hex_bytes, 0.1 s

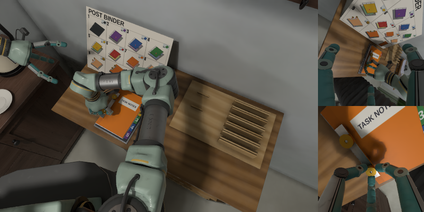R -267 815 333, 1 100 -1, -5 -1 -100, 21, tips 0 -18 147, 17 10 146, -16 10 147. L -424 632 465, 70 71 12, 57 -65 50, 142, tips 0 82 147, 71 -41 147, -71 -41 147. Base. Camera 866, -2 92 40, 100 3 0

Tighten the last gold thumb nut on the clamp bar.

80080080080A7FC8D9F8680080C7F7800800800800800800800800800800800800000800800800800800800800800800800800800
